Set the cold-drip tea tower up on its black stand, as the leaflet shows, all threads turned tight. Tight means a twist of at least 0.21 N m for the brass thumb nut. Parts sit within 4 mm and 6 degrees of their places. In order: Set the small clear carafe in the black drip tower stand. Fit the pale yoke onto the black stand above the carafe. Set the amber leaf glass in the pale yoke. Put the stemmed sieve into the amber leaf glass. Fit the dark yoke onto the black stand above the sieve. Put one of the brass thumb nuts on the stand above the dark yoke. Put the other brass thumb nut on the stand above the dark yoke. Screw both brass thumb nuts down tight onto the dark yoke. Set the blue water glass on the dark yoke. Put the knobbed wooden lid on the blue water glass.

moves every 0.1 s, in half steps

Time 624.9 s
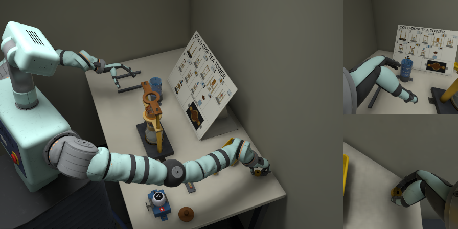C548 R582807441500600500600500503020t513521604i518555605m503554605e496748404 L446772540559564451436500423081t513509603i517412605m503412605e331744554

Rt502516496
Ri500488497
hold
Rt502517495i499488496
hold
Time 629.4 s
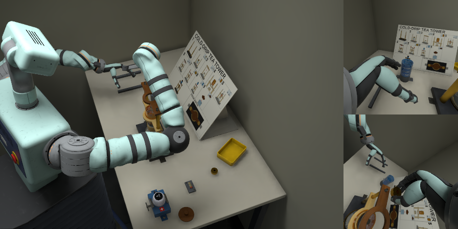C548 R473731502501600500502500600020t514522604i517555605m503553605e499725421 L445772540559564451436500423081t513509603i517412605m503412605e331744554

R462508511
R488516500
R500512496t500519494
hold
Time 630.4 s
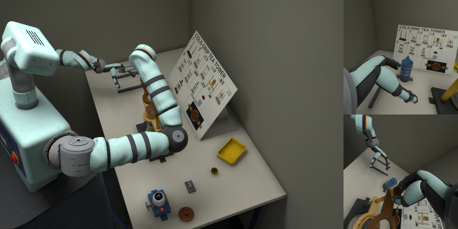C548 R470734503500600500500500600020t513522604i517555605m503553605e498728423 L445772540559564451436500423081t513509603i517412605m503412605e331744554

hold
R499496497
hold
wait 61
Rt500518494i500486495m500494497
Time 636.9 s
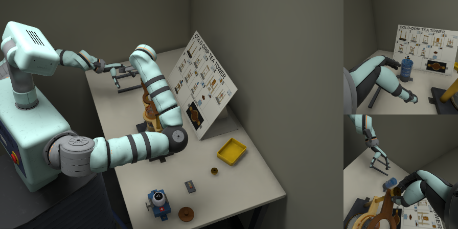C548 R470734503500600500500500600020t513522604i517555605m503553605e498728423 L445772540559564451436500423081t513509603i517412605m503412605e331744554

hold
hold
hold
Rt502519495m501495498
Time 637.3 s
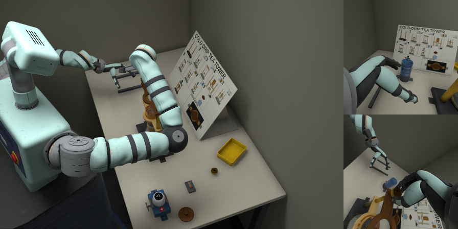C548 R470734503500600500500500600020t511521604i518554605m503552605e498728423 L445772540559564451436500423081t513509603i517412605m503412605e331744554

hold
hold
Rt503520494i499487496
hold
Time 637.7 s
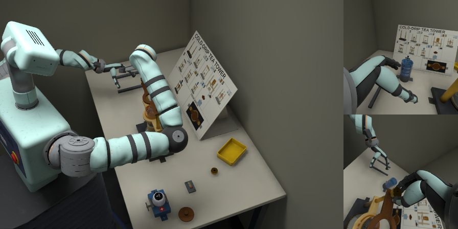C548 R470734503500600500500500600020t511521604i518554605m504553605e498728423 L445772540559564451436500423081t513509603i517412605m503412605e331744554

hold
hold
hold
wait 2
Rt504519494
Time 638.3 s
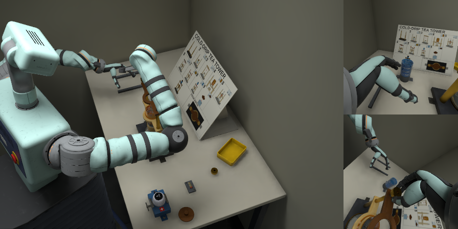C548 R470734503500600500500500600020t512521604i518555605m504553605e498728423 L445772540559564451436500423081t513509603i517412605m503412605e331744554

hold
hold
hold
hold
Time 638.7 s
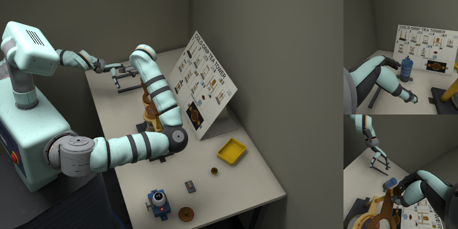C548 R470734503500600500500500600020t514521604i518555606m504553605e498728423 L445772540559564451436500423081t513509603i517412605m503412605e331744554

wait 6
Rt501519494
hold
hold
hold
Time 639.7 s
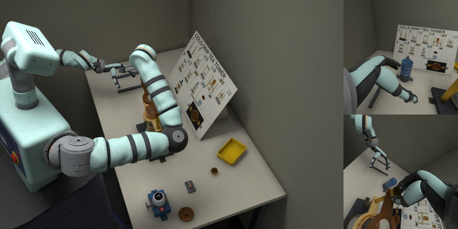C548 R470734503500600500500500600020t514521604i518555606m504553605e498728423 L445772540559564451436500423081t513509603i517412605m503412605e331744554

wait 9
R499498497
R501502498
R501504498
R501506498
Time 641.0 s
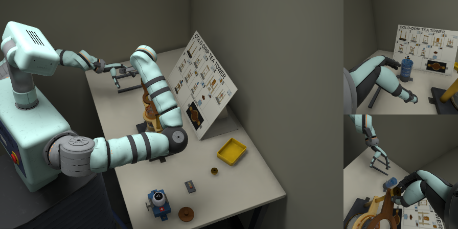C548 R470735504500600500500500600020t514521604i518555606m504553605e498728422 L445772540559564451436500423081t513509603i517412605m503412605e331744554

R499506497
R499506497t500519494i499485495m500496498
R499508497e496518502
R500508496
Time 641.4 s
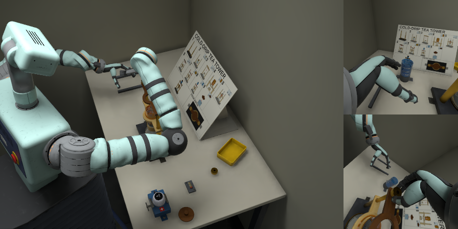C548 R471738504500600500500500600020t512522604i517555606m503553605e497731422 L445772540559564451436500423081t513509603i517412605m503412605e331744554

R499506497
R499496497
hold
hold
hold
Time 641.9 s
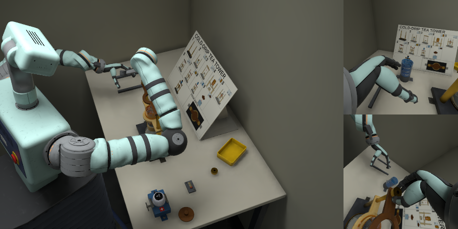C548 R471737504500600500500500600020t512522604i517555605m503553605e497731422 L445772540559564451436500423081t513509603i517412605m503412605e331744555

hold
hold
hold
hold
hold
hold
hold
hold
Rt503519495
hold
hold
hold
hold
hold
hold
hold
hold
hold
hold
hold
hold
hold
hold
hold
hold
hold
hold
hold
hold
hold
hold
hold
hold
hold
hold
hold
Rt503519494i500485495m501496499
hold
hold
hold
R498498496
hold
hold
hold
hold
hold
hold
hold
hold
hold
hold
hold
hold
hold
hold
hold
hold
hold
hold
hold
hold
hold
hold
hold
hold
hold
hold
hold
hold
hold
hold
hold
hold
hold
hold
hold
Rt504519494m500496499
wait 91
Rt502513497i499489497m500497499
Rt500503500i500497500m500499500
R498500496t500499500i500501500m500501500
Rt500499500i500501500m500502500
Rt500498500i500502500m500502500
Rt500498500i500502500m500503500
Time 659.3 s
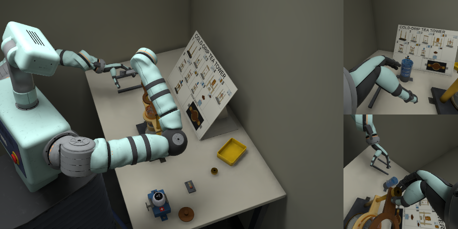C548 R470738503500600500500500600024t513520605i518558606m503556605e497731422 L445772540559564451436500423081t513509603i517412605m503412605e331744555

Rt500494500i500507500m500508500
Rt500489499i500511499m500514499
Rt500490500i500511500m500513500
Rm500508500
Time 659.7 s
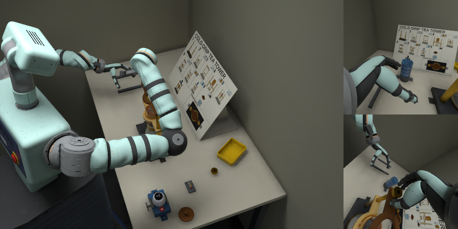C548 R470738503500600500500500600040t513513605i518566606m503566605e497731422 L445772540559564451436500423081t513509603i517412605m503412605e331744555

Rt500497500i500503500
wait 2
R499496497
hold
R499496497
R499490497
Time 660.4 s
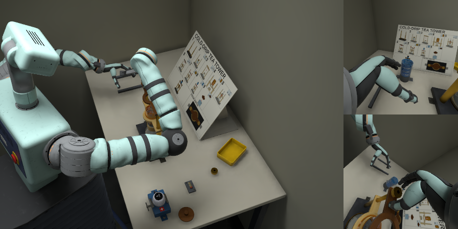C548 R470738503500600500500500600050t513508604i518571606m503571605e497731422 L445772540559564451436500423081t513509603i517412605m503412605e331744555

R499478497
R508468491500498500500
R531464474500496500500
R556474457500492500500
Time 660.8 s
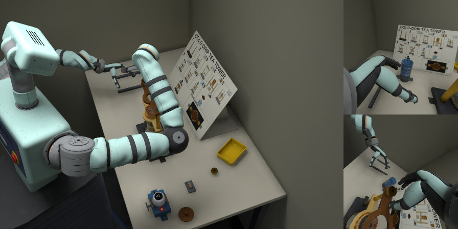C548 R472733502500600500499500600050t513508604i518571606m503571605e499727420 L445772540559564451436500423081t513509603i517412605m503412605e331744555

R575500446500490500500e511522445
R582524438500488500500e505542439
R580542437500490500500e500548436
R574552440498492499500e495548437
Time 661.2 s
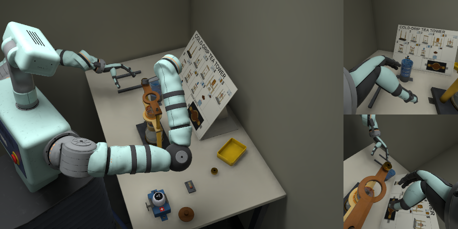C548 R488735491500600501491499600050t513508604i518571606m503571605e501734406 L445772540559564451436500423081t513509603i517412605m503412605e331744555

R565560442499492497500e490550441
R558566442499492497500e483552444
R555572443498494499500e480552449
R553576443500494500500e477550454
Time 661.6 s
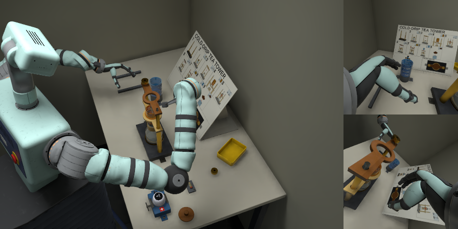C548 R505751477500600501485499599050t513508604i518571606m503571605e497745394 L445772540559564451436500423081t513509603i517412605m503412605e331744555

R549578446500494500500e474550459
R549578446498496499500
R551578447498496499500
R552574445498494499500
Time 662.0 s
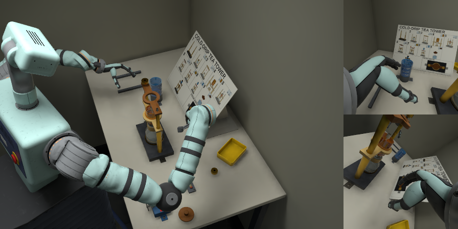C548 R516769465500600501481499598050t513508604i518571606m503571605e492755385 L445772540559564451436500423081t513509603i517412605m503412605e331744555

R553572443498492499500
R555570443498492499500e483524494
R558568442498492499500
R556562446499492497500 L498498499
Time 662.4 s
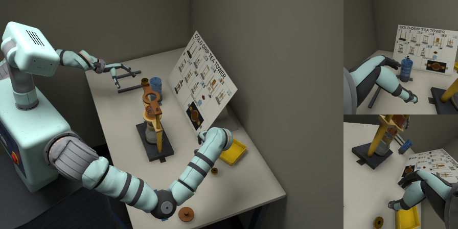C548 R529786453499600500475500597050t513508604i518571606m503571605e488760382 L446772540559564451436500423081t513509603i517412605m503412605e331744555

R549552453501492498500
R538540463500494500500
R526524474498496499500
R514512485
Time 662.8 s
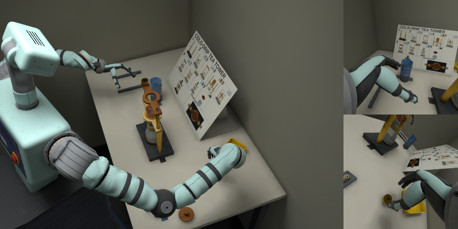C548 R538796445499600501470499595050t513508604i518571606m503571605e488760383 L446772540559564451436500423081t513509603i517412605m503412605e331744554

R506502494
hold
hold
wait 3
R497496501
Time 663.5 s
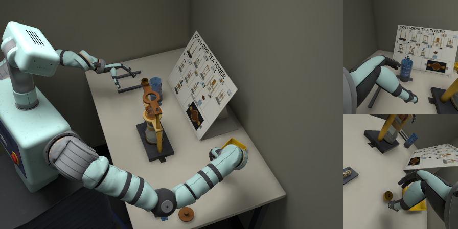C548 R539796444500600500470500595050t513508604i518571606m503571605e488760383 L446772540559564451436500423081t513509603i517412605m503412605e331744554

hold
hold
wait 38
R498512499t500504500i500497500m500497500
R497530501t500506500i500496500m500495500
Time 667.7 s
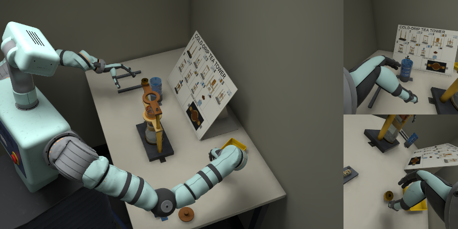C548 R539799444500600500470500595047t513510604i518569606m503569605e488760384 L445772540559564451436500423081t513509603i517412605m503412605e331744554

R496540500i500496500
R497538498t500505500i500495500m500495500
R497528498t500504500i500495500m500495500
R497518501501500498500t500504500i500494500m500495500
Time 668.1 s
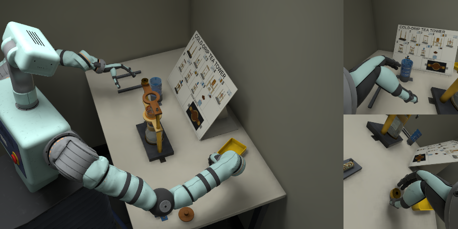C548 R539806444500600500470499595035t513515605i518564606m503563605e486763386 L446772540559564451436500423081t513509603i517412605m503412605e331744554

Rt500504500i500494500m500495500
Rt500504500i500494500m500495500
Rt500504500i500493500m500495500
Rt500504500i500493500m500495500
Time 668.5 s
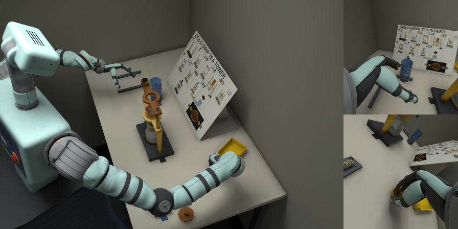C548 R539807444500600501470499595025t513519605i518556606m503557605e486764386 L445772540559564451436500423081t513509603i517412605m503412605e331744554

Rt500504500m500495500
Rt500499500i500499499m500495500
Rt500502500i499496499m500499500
Rt501510498i499492498m500498499
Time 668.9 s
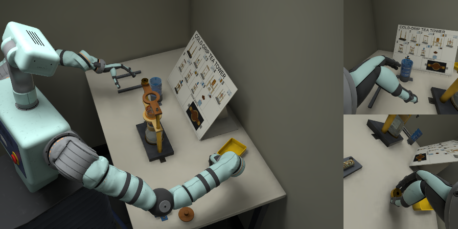C548 R539807444500600501470499595024t513518605i518555606m503554606e486764386 L445772540559564451436500423081t513509603i517412605m503412605e331744554

Rt501518496i499488497m501497498
Rt502520495i499488496m501495498
Ri499487496m500494498
Rt502519495i499486496
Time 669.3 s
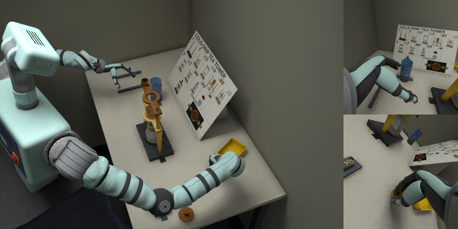C548 R539807444500600501470499595021t512520605i517553606m503554605e486764386 L446772540559564451436500423081t513509603i517412605m503412605e331744554

Rt502520494
Ri500486495
Rt502521494
hold
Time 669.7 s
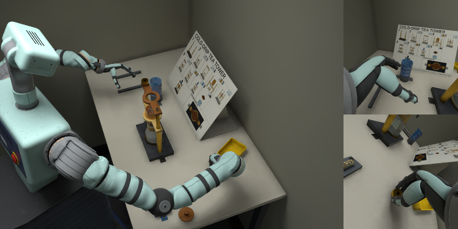C548 R539807444500600501470499595020t512521605i518553606m503554605e486764386 L446772540559564451436500423081t513509603i517412605m503412605e331744554

Ri499486495
hold
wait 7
Rt504521493m501494497
hold
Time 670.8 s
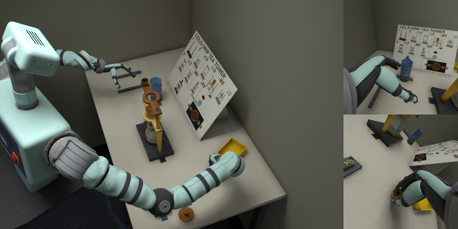C548 R539807444500600501470499595020t512521605i518553606m503554605e486764386 L446772540559564451436500423081t513509603i517412605m503412605e331744554

hold
hold
hold
hold
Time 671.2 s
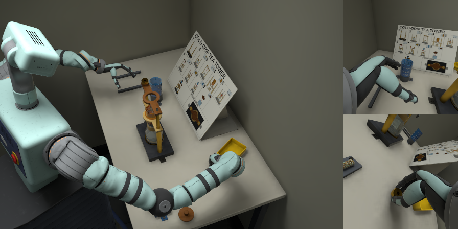C548 R539807444500600501470499595020t513521604i518553606m503554605e486764386 L446772540559564451436500423081t513509603i517412605m503412605e331744554

R497484498
R496470500
R483454504500504500500
R469444508500508500500
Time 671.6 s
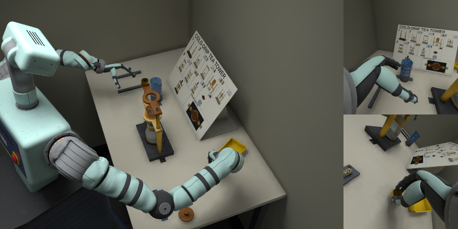C548 R536800445500600500472500596020t513521604i518553606m503554605e486763383 L446772540559564451436500423081t513509603i517412605m503412605e331744554

R458454514500508500500e490508479
R453468518502506501500
R463480514502504501500
R476488508
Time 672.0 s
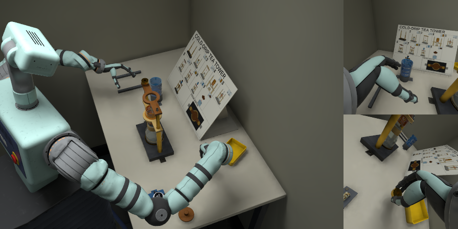C548 R528794448501600501476499597020t513521604i518553606m503554605e484765378 L445772540559564451436500423081t513509603i517412605m503412605e331744555

R489494502499502502500
R496496500
hold
hold
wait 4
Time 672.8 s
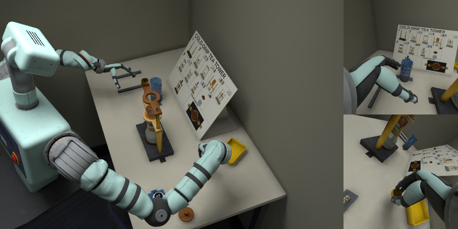C548 R527794448500600500477500597020t513521604i518553606m503554605e483765378 L446772540559564451436500423081t513509603i517412605m503412605e331744555

R498494499 L498494499
R498486499e505482496 L498486499e502498497
R498472499501500498500e505462492 L497474498e501492491
R498460499e505446492 L497462498501500498500e500480488
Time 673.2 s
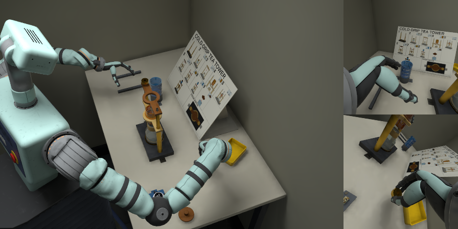C548 R527790449500600501477500597020t513521604i518553606m503554605e484761376 L446768540559564451436500423081t513509603i517412605m503412605e331743554

R497454498e504440493 L497454498e500470488
R498448499e505436496 L498448499e502464489
R498446499e503438499 L498448499e503462492
R498452499e500446500 L498454499e501464491
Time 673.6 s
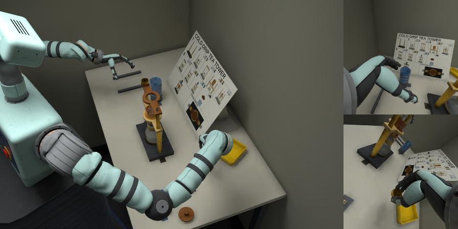C548 R527779448501600501477499597020t513521604i518553606m503554605e485747375 L445757540560564451436501423081t513509603i517412605m503412605e330735552

R498458499e499450502 L498458499e503466492
R498462499e498454503 L498462499e503466492
R498460499e497454505 L498460499e503464492
R498456499e497452505 L498458499e503462492
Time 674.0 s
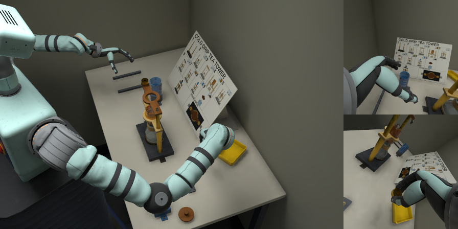C548 R527771448500600501477499597020t513521604i518553606m503554605e485736375 L445748540560564451436501423081t513509603i517412605m503412605e330727550

R498454499e500450504 L498456499e503462492
R498460499e498452503 L498460499e503464492
R498460499e497454505 L497460501e502464494
R497458501e497454505 L497458501e502462494
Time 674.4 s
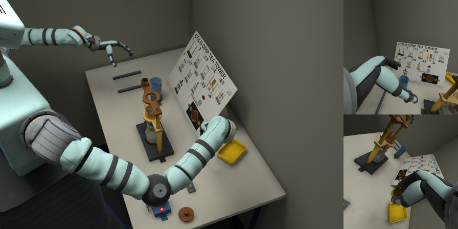C548 R528763448501600501477499597020t513521604i518553606m503554605e484725375 L445741540560564451436501423081t513509603i517412605m503412605e330719548

R497458501e498454506 L498460499e502464494
R498458499e500454504 L498460499e503464495
R498460499e500456504 L498462499e503466495
R498460499e500456504 L498460499e503466495
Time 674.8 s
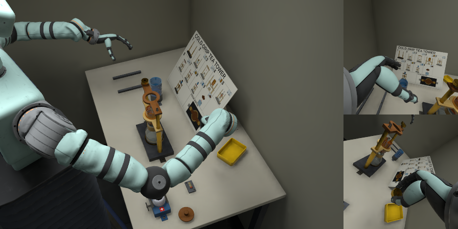C548 R527754448500600501477500597020t513521604i518553606m503554605e484715375 L446731540560564451436501423081t513509603i517412605m503412605e330711547

R498460499e500456504 L498460499e503466495
R498462499e500456504 L498462499e502466494
R498468499e498458506 L498470499499500502500e503470492
R497478498e498470506 L498480499e503480492
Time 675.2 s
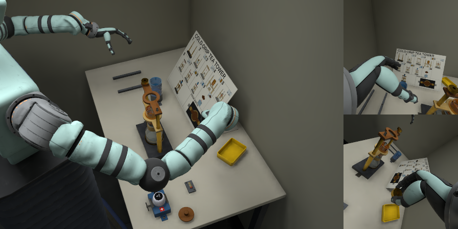C548 R528746448500600501477499597020t513521604i518553606m503554605e483706376 L446724540559564451436500423081t513509603i517412605m503412605e330703546

Re500486504
hold
hold
R500494500500500500500
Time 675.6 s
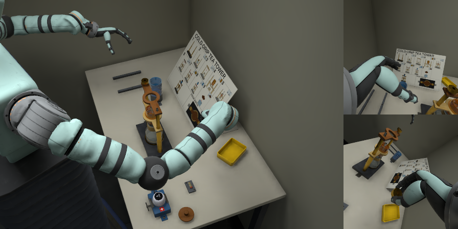C548 R527747448500600501477500597020t513521604i518553606m503554605e483704376 L446724540559564451436500423081t513509603i517412605m503412605e330702545

R498494499
hold
hold
hold
hold
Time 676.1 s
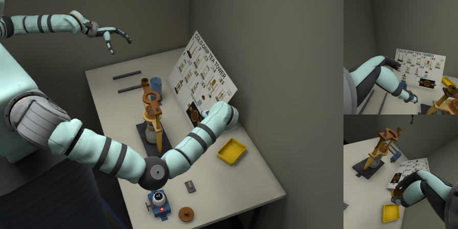C548 R527747448500600500477500597020t513521604i518553606m503554605e483704376 L446724540559564451436500423081t513509603i517412605m503412605e330702545

B501500497
B503500487
B506499471
B509498455
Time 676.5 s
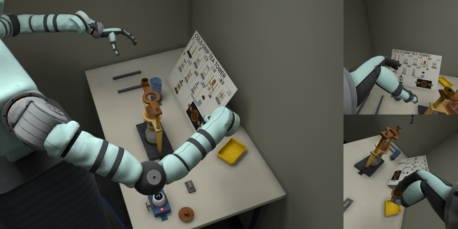C548 R529746440501600500483500598020t513521604i518553606m503554605e482704372 L453724537556564448432500427081t513509603i517412605m503412605e337702548

B511497444
Ri498485495m500495499 B512497437
B513497435
B513498438
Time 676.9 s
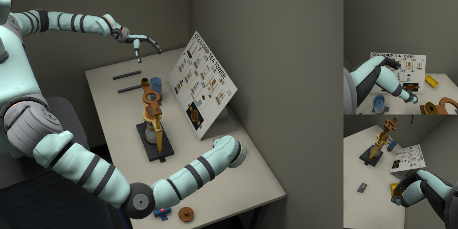C548 R534747413500600500502500600020t513521604i517554606m503554606e474704356 L478724522545564438419500441081t513509603i517412605m503412605e364702555

R496494500 B511498447
B507498460
B504499476
Rt502520494i500484494m501494497
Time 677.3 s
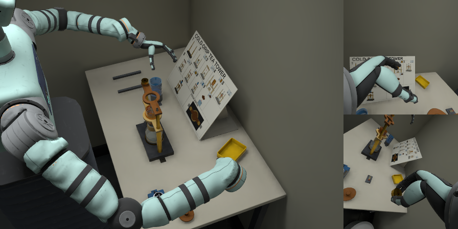C548 R534747398500600500512499599020t513521604i517554606m503554606e467704345 L489724512538564434414500450081t513509603i517412605m503412605e383702557

hold
hold
hold
hold
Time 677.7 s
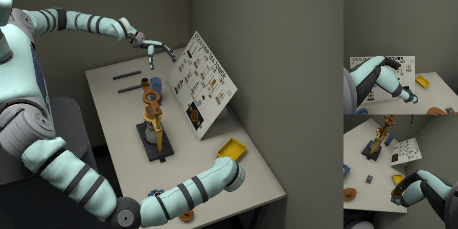C548 R534746398501600500512500599020t513521604i518553606m503554605e467704345 L489724513538564434413500450081t513509603i517412605m503412605e383702557

hold
hold
hold
hold
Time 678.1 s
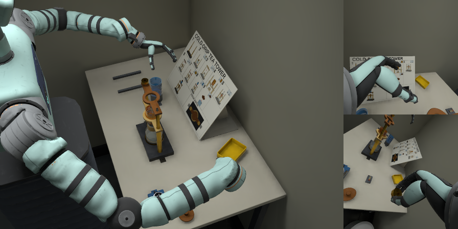C548 R534746398500600500512500599020t513521604i518553606m503554605e467704346 L489724512538564434414500450081t513509603i517412605m503412605e383702557

hold
hold
hold
hold
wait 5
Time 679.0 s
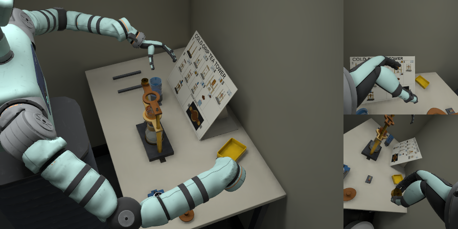C548 R534746398500600500512500599020t513521604i518553606m503554605e467704346 L489724512538564434414500450081t513509603i517412605m503412605e383702557

Rt501521494
hold
hold
hold
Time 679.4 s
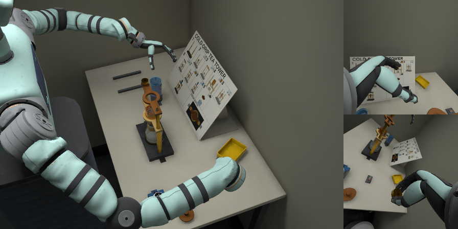C548 R534746398500600500512500599020t512520605i518553606m503554605e467704346 L489724513538564434414500450081t513509603i517412605m503412605e383702557

hold
hold
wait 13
Rt504521494
hold
